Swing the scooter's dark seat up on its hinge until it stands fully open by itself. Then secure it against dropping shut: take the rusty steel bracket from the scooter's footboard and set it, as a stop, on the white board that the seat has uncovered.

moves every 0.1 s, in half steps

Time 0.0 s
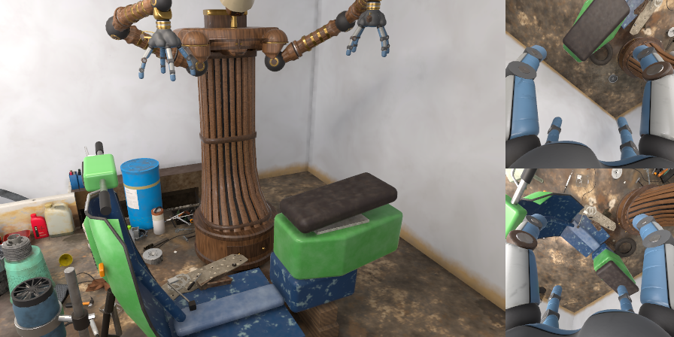C523 R410562659500600500593500537195t500390679i609500679m500609679r391500679e339519732 L637544707500600500407500463195t500610679i610500679m500390679r390500679e630514804

R500498503 L500498503
R500500503 L500500503
R500506503e504508493 L500506503e498510493
R500514503e503518494 L500516503e498518493
R500522503e503526494 L500522503e498526493
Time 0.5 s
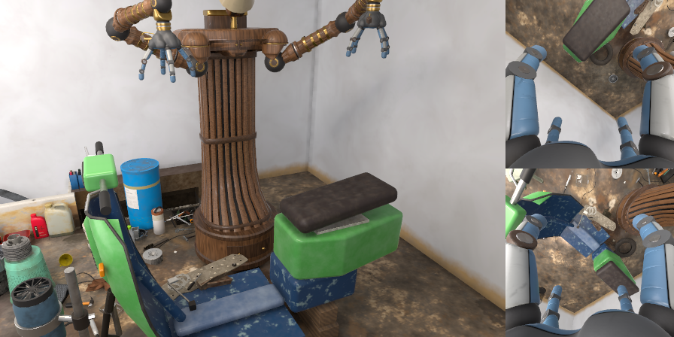C523 R410564659500600500593500537195t500390679i609500679m500609679r391500679e339521732 L637546707500600500407500463195t500610679i610500679m500390679r390500679e630516804

R500528503e503530494 L499528504e500534492
R500536503e503536494 L499536504e500540492
R500542503e503542494 L500542503e500544494
R500548503e501546493 L500548503e501546496
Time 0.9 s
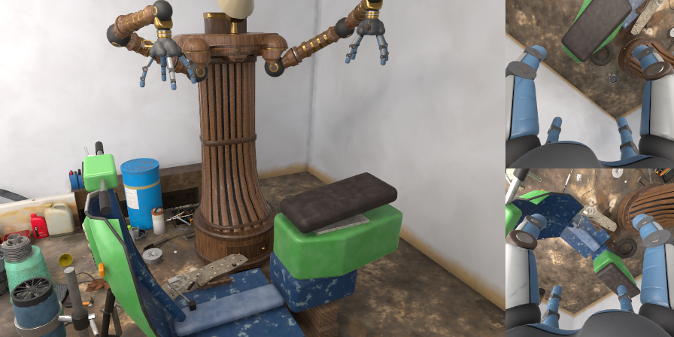C523 R410572659500600500593500537195t500390679i609500679m500609679r391500679e339529732 L637554707500600500407500463195t500610679i610500679m500390679r390500679e630524804

R499544504e503544494 L500546503e503546494
R499540504e503542494 L500542503e501544493
R500538503e503540494 L499538504e498542493
R500538503e504540493 L499538504e498542493
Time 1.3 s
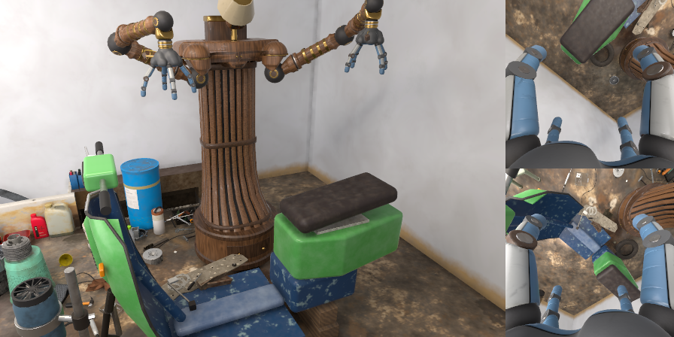C523 R410582659500600500593500537195t500390679i609500679m500609679r391500679e339538732 L637565707500600500407500463195t500610679i610500679m500390679r390500679e631533804

R500538503e504540493 L500538503e498542493
R500536503e504540493 L500536503e500542492
R500536503e504538493 L500536503e498540493
R499534501e504538496 L500536503e498540493
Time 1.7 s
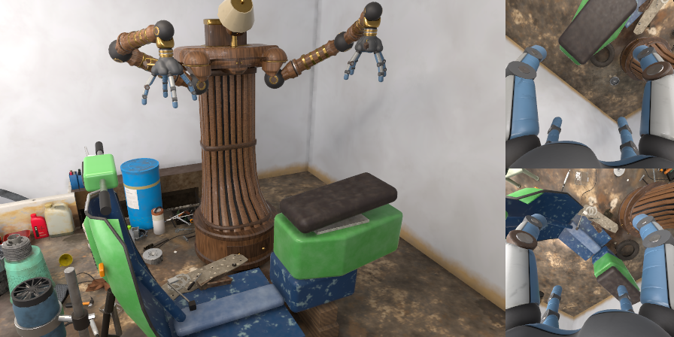C523 R410591659500600500593500537195t500390679i609500679m500609679r391500679e339547732 L637573707500600500407500463195t500610679i610500679m500390679r390500679e631542804

R499538501e503540494 L500538503e498542493
R500538503e503542494 L500538503e498542493
R500540503e503542494 L500540503e500544494
R500540503e503542494 L499540504e500544494
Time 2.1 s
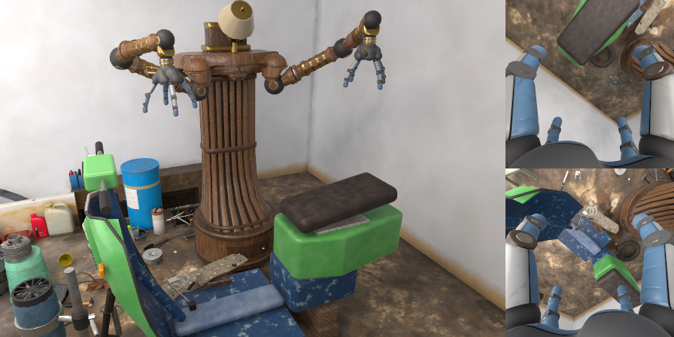C523 R410600659500600500593500537195t500390679i609500679m500609679r391500679e339556732 L637582707500600500407500463195t500610679i610500679m500390679r390500679e631550804

R500538503e503540494 L499538504e498542493
R500536503e504540496 L500536503e498542493
R500538503e503542494 L500540503e500544492
R500540503e503542494 L500540503e498544493
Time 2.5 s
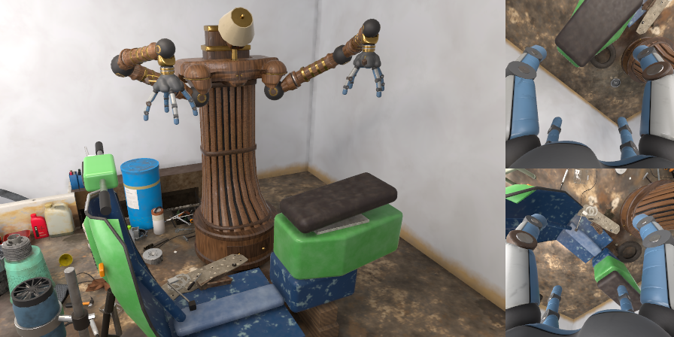C523 R410609659500600500593500537195t500390679i609500679m500609679r391500679e339565732 L637591707500600500407500463195t500610679i610500679m500390679r390500679e631560804

R500540503e503542494 L499540501e498544493
R500538503e503542494 L499538501e498542493
R500538503e503542494 L500540503e500542494
R500540503e503542494 L500540503e500544494
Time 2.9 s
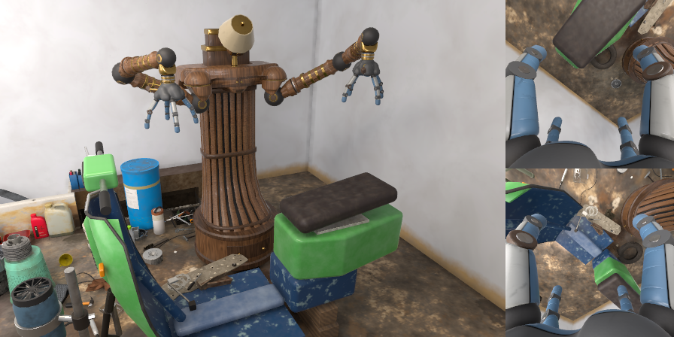C523 R410618659500600500593500537195t500390679i609500679m500609679r391500679e339574732 L637600707500600500407500463195t500610679i610500679m500390679r390500679e631568804

R500540503e503542494 L500540503e500544494
R499536501e504540496 L500536503e498542493
R499538501e504540496 L500538503e498542493
R500540503e503542494 L500540503e500544494
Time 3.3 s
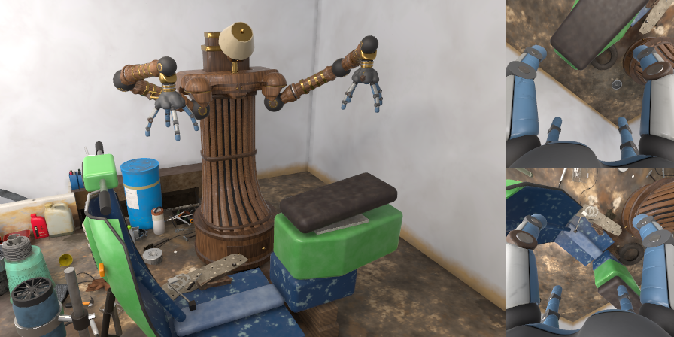C523 R410627659500600500593500537195t500390679i609500679m500609679r391500679e339583732 L637609707500600500407500463195t500610679i610500679m500390679r390500679e631577804

R500540503e503542494 L500540503e500544494
R500540503e503542494 L500540503e500544494
R500538503e503542494 L500538503e500542494
R500536503e503540494 L499538501e500540494
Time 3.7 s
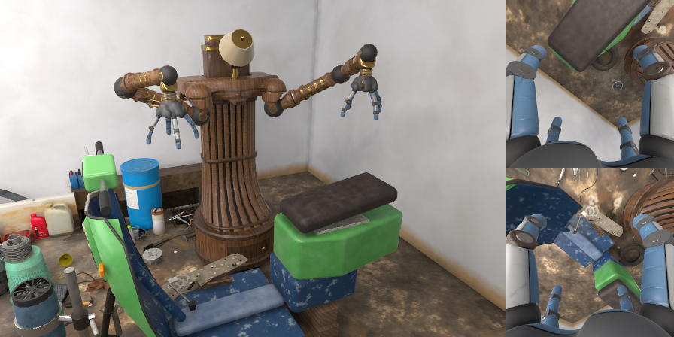C523 R410636659500600500593500537195t500390679i609500679m500609679r391500679e339592732 L638618707500600500407500463195t500610679i610500679m500390679r390500679e631587804

R500536503e504538496 L499536501e498540493
R500532503e504538496 L500532503e497540492
R499524501e507534496 L500524503e495536490
R499516501e505522494 L500516503e497524492
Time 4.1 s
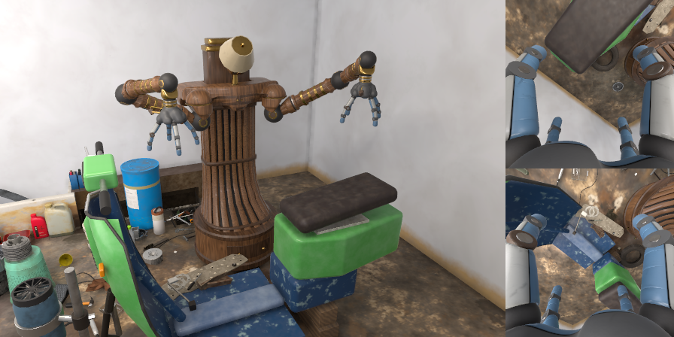C523 R410643659500600500593500537195t500390679i609500679m500609679r391500679e339600732 L637625707500600500407500463195t500610679i610500679m500390679r390500679e630595804

R500508503e503512494 L500508503e498514493
Le500504494
hold
hold
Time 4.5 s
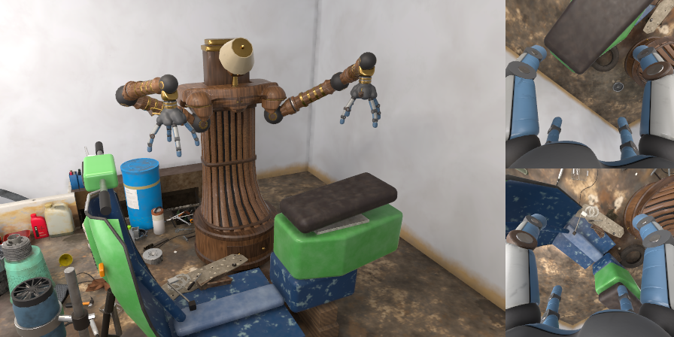C523 R410644659500600500593500537195t500390679i609500679m500609679r391500679e340601732 L637626707500600500407500463195t500610679i610500679m500390679r390500679e630596803

L499502501
hold
L499504504497500500500t500496500i495500500m500504500r505500500
R499500499 L500514511492498500500t500490500i490500500m500510500r510500500
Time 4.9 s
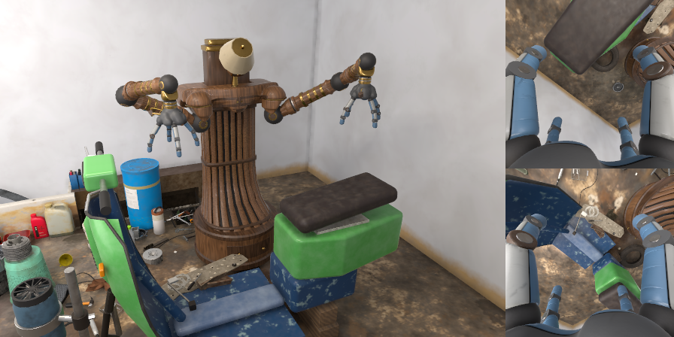C523 R410644659500600500593500537195t500390679i609500679m500609679r391500679e340601732 L637627707500600500407500463195t500609679i609500679m500391679r391500679e630596804

R497498497 L502528516483496500500t500488500i488500500m500512500r512500500
R497498497 L503540520476496502500t500490500i489500500m500511500r511500500
R497498497 L505550524472494504500t500493500i489500500m500511500r511500500
R497500497 L504558528466494504500t500495500i496500500m500509500r509500500
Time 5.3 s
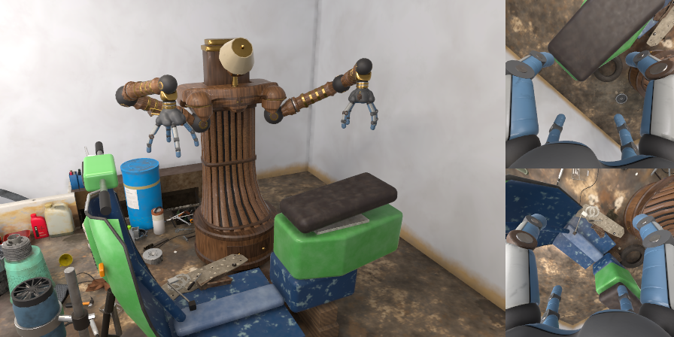C523 R409644658500600500593500537195t500390679i609500679m500609679r391500679e340601731 L638635710500599484409493460170t500595679i594500679m500406679r406500679e637603819

R497500497 L502562530463494504500t500495500i496500500m500504500r504500500
R497498494 L502562530463492504500t500496500i500500499m500499500r499500500
R496498493 L504564528463492504500t500499501i489500501m500509501r509500501
R494500495 L502564527463494504500t500503500i499500500m500501500r501500500
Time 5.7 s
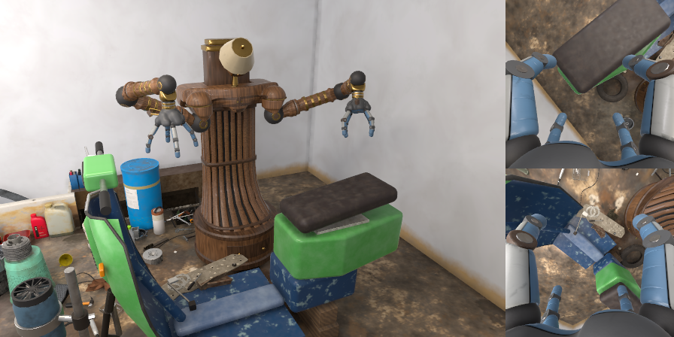C523 R409644657500600500593500537195t500390679i609500679m500609679r391500679e340602731 L638647714500592461411483458161t500590679i591500679m500410679r410500679e643620843

R494500495 L501564528463494504500t500497499i498500500m500502499r501500499
R496500493 L501562528463494504500t500490500i488500500m500510500r510500500
R496498493500502500500 L502562527463492504500t500499500i500500499m500499500r499500500
R494498492 L501562525463492504500t500501500i502500500r498500500
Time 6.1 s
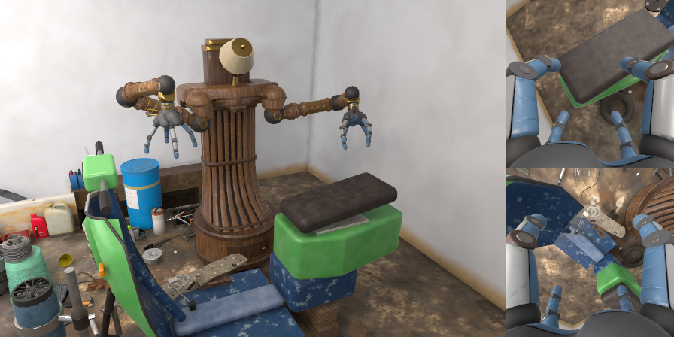C523 R407644655500600500593500536195t500390679i609500679m500609679r391500679e340602730 L639662720501576435414468461147t500585679i581500679m500418679r418500679e643644864

R494500492 L501558525463494504500
R494500495 L501556525463494504500t500500499m500497499
R494500495 L501560525465492502500
R496500493 L501564525465492502500
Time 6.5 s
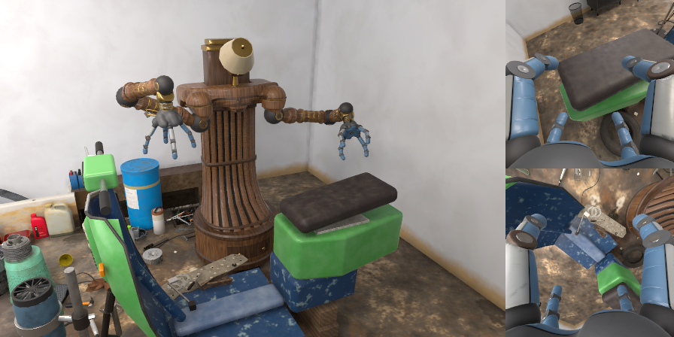C523 R406644653500600501593500536195t500390679i609500679m500609679r391500679e341602729 L640675724504556417417456466156t500588679i587500679m500412679r413500679e634674880

R497500494 L501560523470494502500
R497498497 L500542517480496501500e445606517
L499524510489498500500e462582497
R497500500 L499518507494500500500e464588477
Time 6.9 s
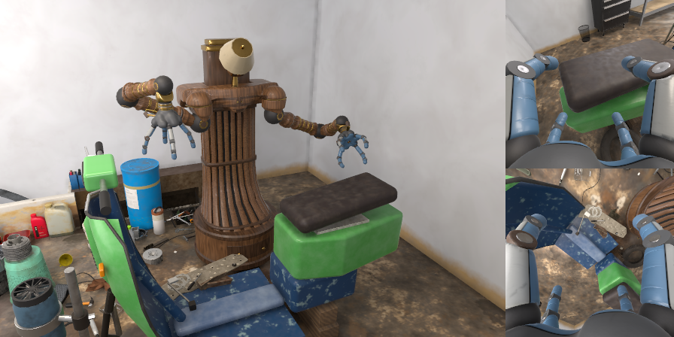C523 R406644652500600501593500536195t500390679i609500679m500609679r391500679e341602728 L640684727506541409418450472156t500588678i587500679m500412679r413500679e622699885

L500518508494500500500e455608457
R499500501 L500520508493498502500e446612452
R499498501 L500522508494498500500e446598455
R497498500 L500520508494498500500e448582456
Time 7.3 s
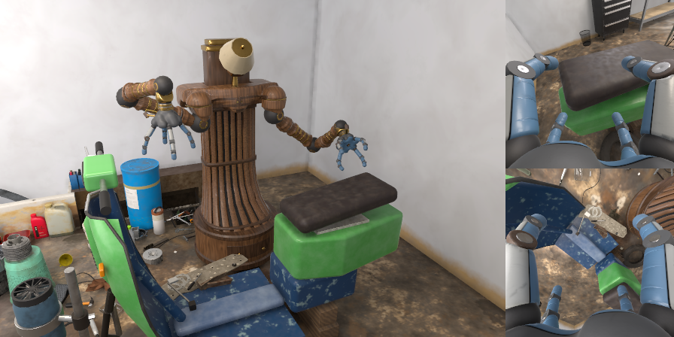C523 R406644652500600500593500536195t500390679i609500679m500609679r391500679e341602728 L640689729507536407419448474156t500588678i587500679m500412679r413500679e610722876

L500518508494498500500e446576455
L500520508494498500500e443572452
L500522508493498502500e438572447
R499498499 L502526510490498502500e425576437
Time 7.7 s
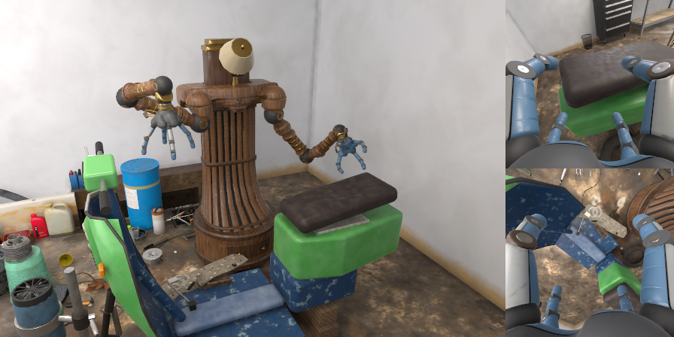C523 R405644652500600500593500536195t500390679i609500679m500609679r391500679e341602728 L640693731507531405419446476156t500588678i587500679m500412679r413500679e597739866

L502528510490496502500e414574430
L500530511490496502500e412566428
R499500501 L500530511489498500500e414556430
R497498500 L500530511489498500500e420544436
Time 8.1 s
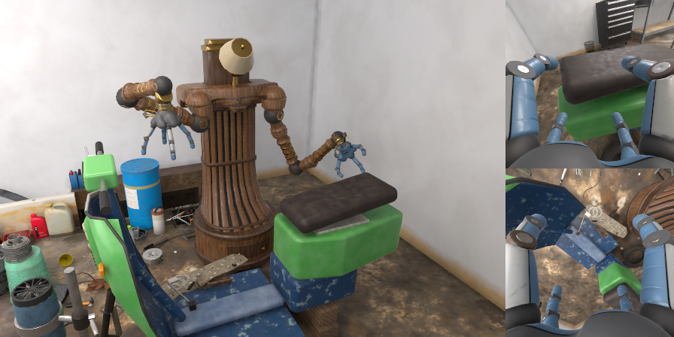C523 R405644651500600500593500536195t500390679i609500679m500609679r391500679e341602728 L641699733509523403420444479156t500588678i587500679m500412679r413500679e577754851

L502530510489496500500e419536437
R500498500 L503536506484496502500e409534428
R499500499 L504542501480496503500e402528424
L504544496479494502500e410520429
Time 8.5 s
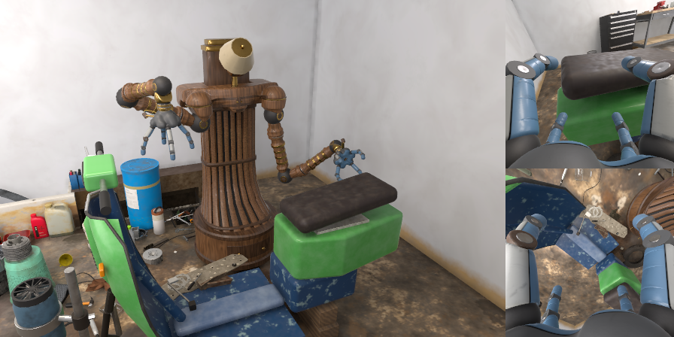C523 R405644650500600500593500536195t500390679i609500679m500609679r391500679e341602728 L641707734511511401421441484156t500588678i587500679m500412679r413500679e556762835

R499498499 L509544470484496502500e443510452
R499496499 L515542443492498500500
R500496500 L515528426
R500498500 L515512423499498501500t500496500i499500500m500503500r502500500e537496505
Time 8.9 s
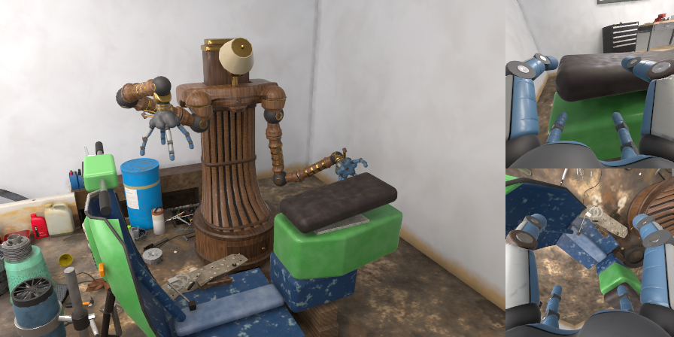C523 R404644649500600500593500536195t500390679i609500679m500609679r391500679e342603728 L644715723513503401421439488156t500588678i587500679m500412679r413500679e551763830

R499498499 L512502432t500493500i493500500m500508500r507500500e541494503
R499498499 L510498443t500491501i489500500m500513501r512500500
L509498459t500490500i489500500m500513500r512500500
R500498500 L506498470i489500500m500512500r512500500
